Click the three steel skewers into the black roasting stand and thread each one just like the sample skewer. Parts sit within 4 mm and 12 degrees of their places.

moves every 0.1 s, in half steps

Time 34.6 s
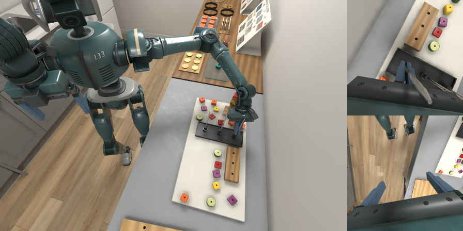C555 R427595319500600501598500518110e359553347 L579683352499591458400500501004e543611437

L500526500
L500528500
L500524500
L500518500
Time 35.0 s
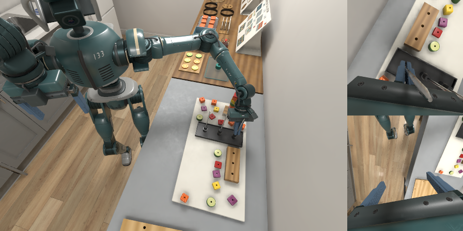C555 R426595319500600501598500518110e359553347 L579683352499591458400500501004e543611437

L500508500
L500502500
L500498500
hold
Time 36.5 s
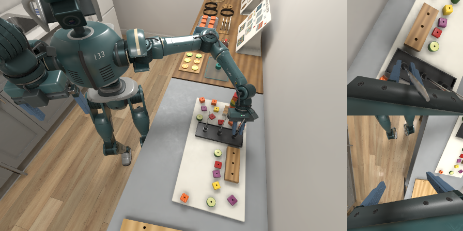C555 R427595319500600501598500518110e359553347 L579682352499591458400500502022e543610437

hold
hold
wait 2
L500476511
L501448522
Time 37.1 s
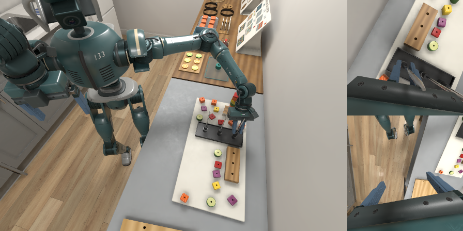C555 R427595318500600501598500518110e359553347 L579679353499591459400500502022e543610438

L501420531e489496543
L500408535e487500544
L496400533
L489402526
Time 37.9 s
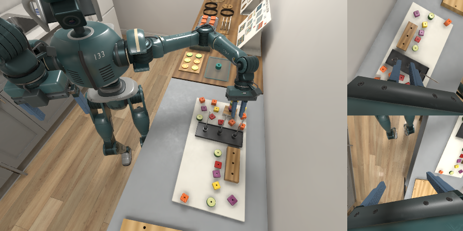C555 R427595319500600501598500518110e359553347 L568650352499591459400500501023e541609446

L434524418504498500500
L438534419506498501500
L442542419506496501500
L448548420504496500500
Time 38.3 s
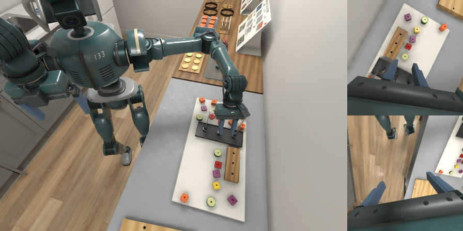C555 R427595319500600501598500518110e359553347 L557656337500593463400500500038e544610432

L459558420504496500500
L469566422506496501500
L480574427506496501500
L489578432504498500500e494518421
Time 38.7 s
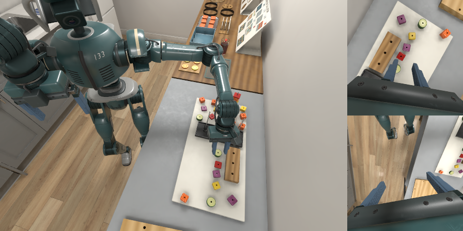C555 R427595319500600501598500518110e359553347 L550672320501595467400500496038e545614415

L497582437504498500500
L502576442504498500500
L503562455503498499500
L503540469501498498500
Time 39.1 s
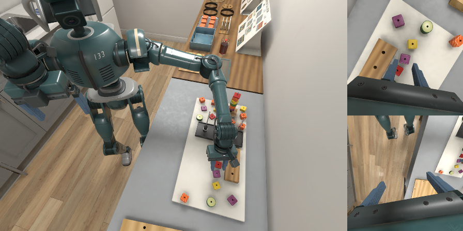C555 R427595318500600501598500518110e359553347 L550685309501595470400500495038e543619400

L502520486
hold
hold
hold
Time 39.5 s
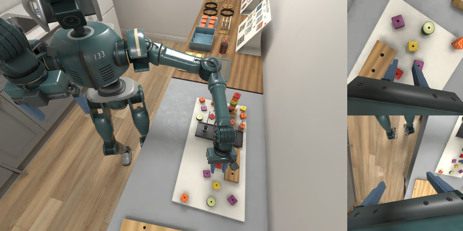C555 R427595319500600501598500518110e359553347 L550688308502595470400500495038e542620397

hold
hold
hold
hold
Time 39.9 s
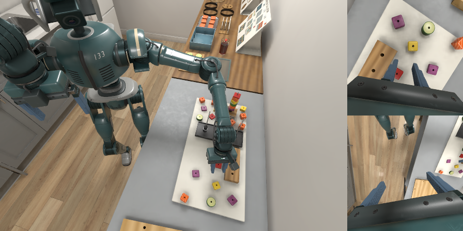C555 R427595319500600501598500518110e359553347 L550688308502595470400501495038e542620397

hold
L494480499
L480464500497502501506
L446464498495504502500
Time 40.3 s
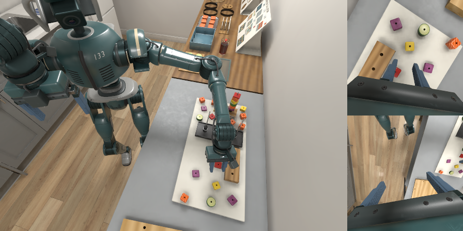C555 R427595319500600501598500518110e359553347 L547683307502595469400500496044e542619398

L415482499493506501500
L401500497492506499500
L409514498492506499500
L439528499
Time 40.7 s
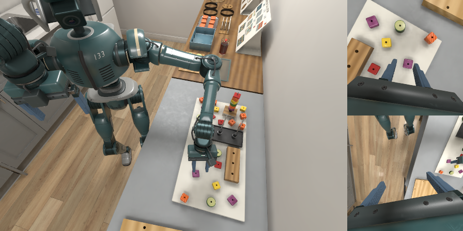C555 R427595319500600501598500518110e359553347 L530683307501593464400501499044e543619400

L474534499499502502500
L494524499
hold
L500500500
hold
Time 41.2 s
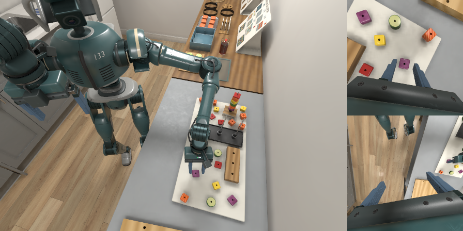C555 R427595319500600501598500518110e359553347 L527687307500593464400500500044e542620399

L500504500
L500522500498498499500
L500542500e498506495
L499542502
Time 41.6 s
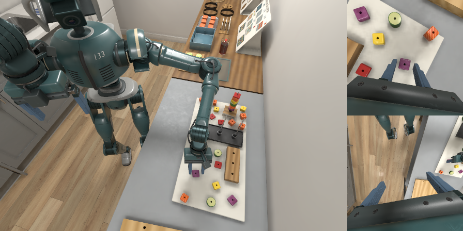C555 R427595319500600501598500518110e359553347 L527692307501593463400500499044e542621398

L500528500
L500514500
hold
hold
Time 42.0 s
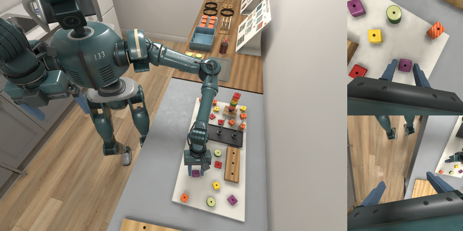C555 R427595319500600501598500518110e359553347 L527696307501593463400500499044e542622398

L500500500500498500484
hold
hold
hold
L500498500
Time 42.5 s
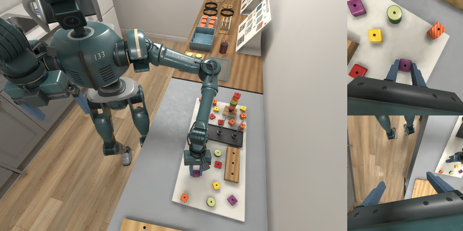C555 R427595319500600501598500518110e359553347 L527696307501593463400500498031e542622398

L500488500500500500496
L502474505500502500500
L505456528500506500500
L510440555500512500500
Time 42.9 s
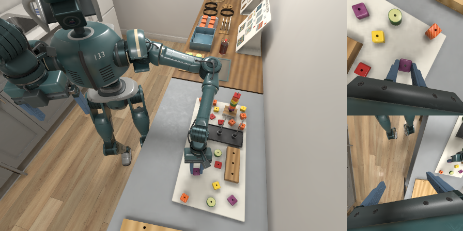C555 R427595318500600501598500518110e359553347 L527691309500593463400500500031e543620401

L524426568500516500500
L537420569502520501500
L543418565501522503500
L546420564500522500500
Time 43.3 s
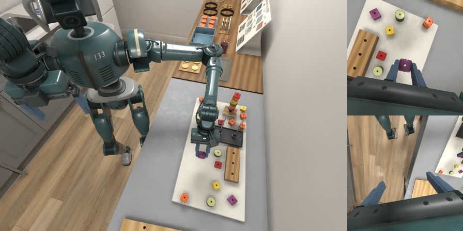C555 R427595319500600501598500518110e359553347 L534675323495593463401500513031e545614418

L548418563500520500500
L550418564502518501500
L551420562502514501500
L554424566500510500500
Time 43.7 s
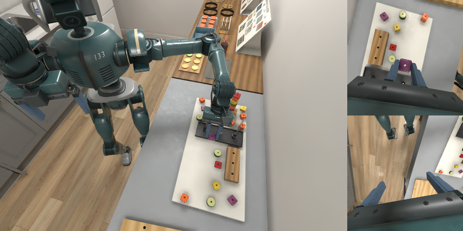C555 R427595319500600501598500518110e359553347 L544658336490593464403500526031e544610431

L556430571500506500500
L558440576
L558464581
L556488580e483502556
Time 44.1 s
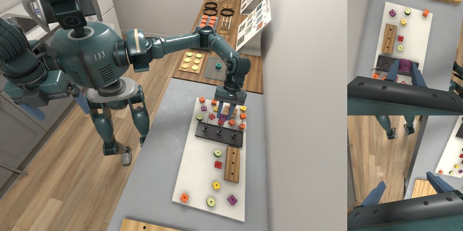C555 R427595319500600501598500518110e359553347 L555646352489593464404500528031e542609443

L545504566
L531510547
L515510524
L506504507
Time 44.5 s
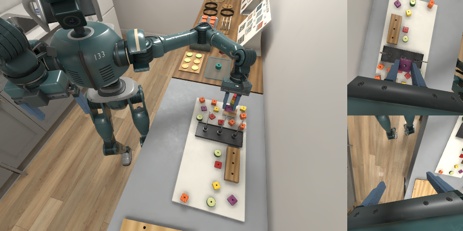C555 R427595319500600501598500518110e359553347 L562647363489593464404500528031e539609450

hold
hold
L494502484
L492506470
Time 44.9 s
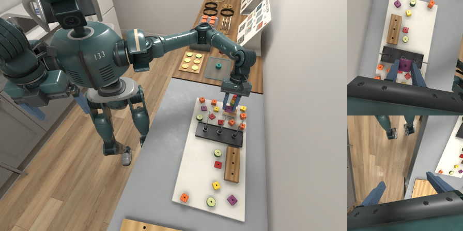C555 R427595319500600501598500518110e359553347 L562647361489593465404500528031e539609450

L493510473
L496512485500498500500
L498516495
L498520499
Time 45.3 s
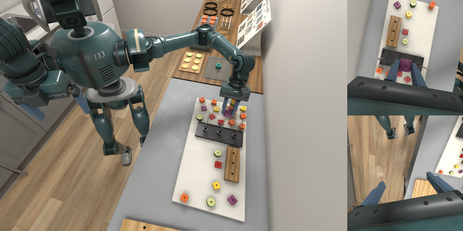C555 R427595319500600501598500518110e359553347 L561650358490593465404500528031e540609447

L500528500
L500536500
L500554500
L500574500
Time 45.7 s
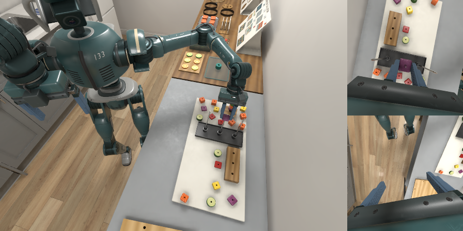C555 R427595319500600501598500518110e359553347 L561657358490593465404500528031e540609448

L502586501
L500588500
L500588500e507510490
L500582500
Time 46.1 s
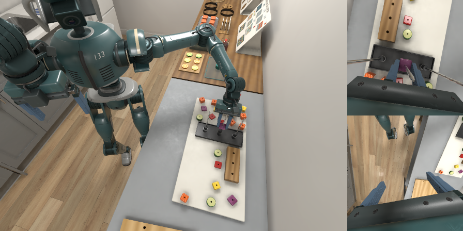C555 R427595319500600501598500518110e359553347 L561676358489593465404499528031e540609446

L500554500
L499528502501500498518
hold
L500502500
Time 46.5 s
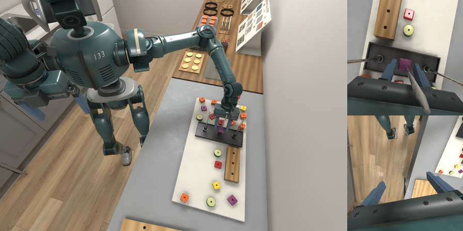C555 R427595319500600501598500518110e359553347 L561683358490593465404500528049e541610445

hold
hold
hold
L505474509
L511448518
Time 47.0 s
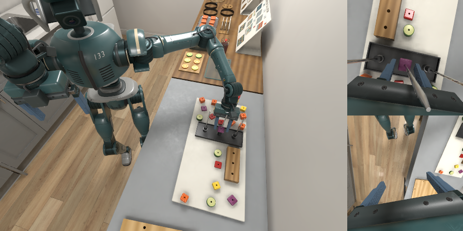C555 R427595318500600501598500518110e359553347 L561682358490593465404500528049e541609445

L532432527500506500500
L552430530500512500500
L574438527499518502500
L587450522499520502492
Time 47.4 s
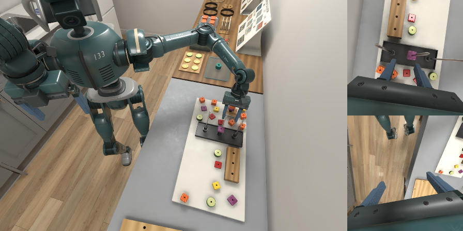C555 R427595319500600501598500518110e359553347 L571668364487593465406500535049e540609448

L595470519500522500500
L594490516503524499500
L573530513503522499500
L549568509501520498500
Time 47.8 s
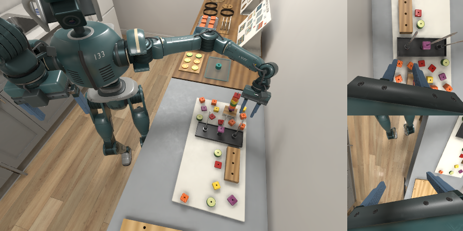C555 R427595319500600501598500518110e359553347 L589666368481593468413499550041e544610436

L526594505501516498500
L512594503501510498500
L504576502
L502552501
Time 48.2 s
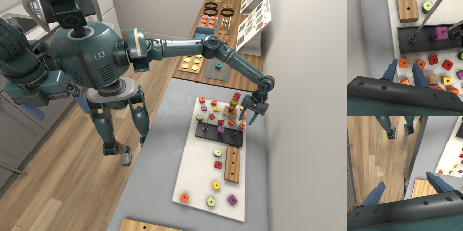C555 R427595318500600501598500518110e359553347 L592684369479593470418499557041e545613427

L500528500
L500510500500500500500
hold
hold
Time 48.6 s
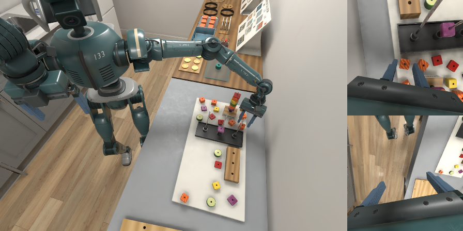C555 R427595319500600501598500518110e359553347 L592687369479593470418499557041e545614426

L500514500500496500500
L500530500500492500500
L500532500
L500524500
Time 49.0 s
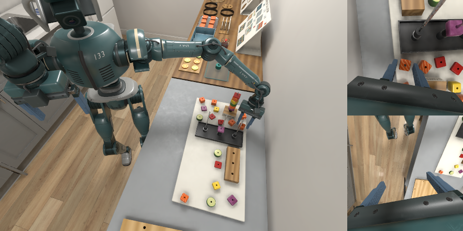C555 R427595319500600501598500518110e359553347 L592692369480593469416499554041e545614425

L500512500
hold
L500500500
L500500500500500500484
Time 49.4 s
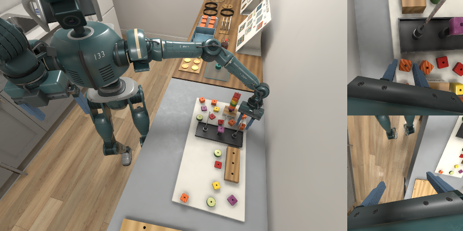C555 R427595319500600501598500518110e359553347 L592693369480593469416499554041e545615425

hold
hold
hold
L500498500
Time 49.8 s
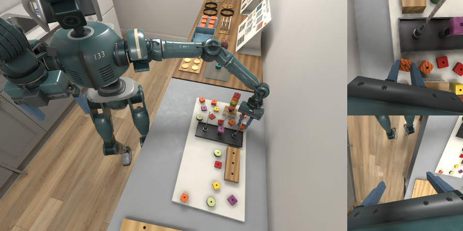C555 R427595319500600501598500518110e359553347 L592693369480593469416499554028e545615425

L500488500500500500496
L500474500
L500446500
L498420499
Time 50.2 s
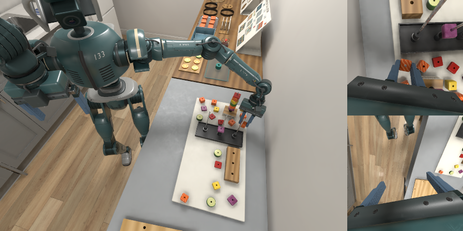C555 R427595319500600501598500518110e359553347 L592688369480593469416499554027e545613427

L498404499
L497398501
L494396499500496500500
L486398496500492500500
